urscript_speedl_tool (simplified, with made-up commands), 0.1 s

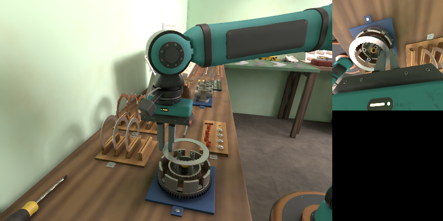R 3 271 410, 0 100 0, -97 0 23, 12. Camera 371, 0 39 92, 100 -1 0

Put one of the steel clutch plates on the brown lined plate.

speedl(in_tool([-0.006, -0.002, 0.036, 0.00, 0.00, 0.00]), a=5)
rq_move(254)
